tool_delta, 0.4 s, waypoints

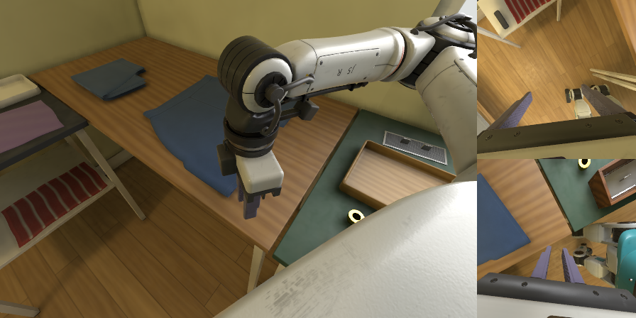R 16 361 208, 0 100 0, 27 0 -96, 28. L -426 275 54, 0 100 0, 87 0 50, 128. Base. Head -30 48. Camera 1289, 0 74 67, 100 0 0

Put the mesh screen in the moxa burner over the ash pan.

R501500500500500500500 L500501500500500500500 B499500568
